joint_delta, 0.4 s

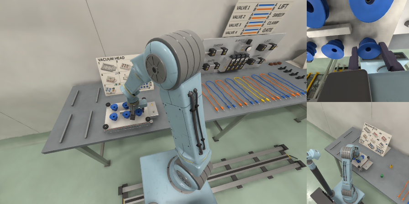R joints -30 20 -1 122 -9 44 10, 409 202 97, 0 2 -100, 11 -99 -2, 45. Torso joints 499. Base. Camera 17 168 624, 65 -14 -75, -21 -98 0

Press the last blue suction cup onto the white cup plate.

R500509500504504486504490 B500500500
